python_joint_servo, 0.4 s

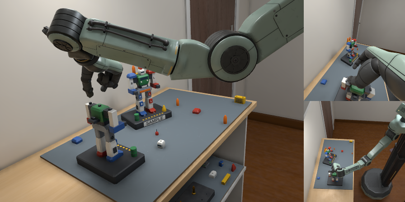R joints -38 51 59 -50 -111 121, 724 283 252, 46 -5 -89, -5 -100 4, 17, tips 20 30 148, 20 80 150, 8 52 78, -14 50 71. Torso joints 693. Base. Camera 137 724 476, 61 -71 -36, -78 -62 -8
arm.servo_j([-0.671, 0.888, 1.032, -0.874, -1.940, 2.119])
arm.gripper.move(0.017)
arm.move_thumb(0.020, 0.030, 0.148)
arm.move_index(0.020, 0.080, 0.150)
arm.move_middle(0.008, 0.052, 0.078)
arm.move_ring(-0.014, 0.050, 0.071)
torso.move(0.693)
base.move(0.000, 0.000, 0.000)

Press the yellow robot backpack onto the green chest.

arm.servo_j([-0.599, 0.696, 1.406, -0.887, -1.955, 1.833])
arm.gripper.move(0.042)
arm.move_thumb(0.019, 0.013, 0.149)
arm.move_index(0.019, 0.099, 0.150)
arm.move_middle(0.007, 0.052, 0.089)
arm.move_ring(-0.013, 0.049, 0.079)
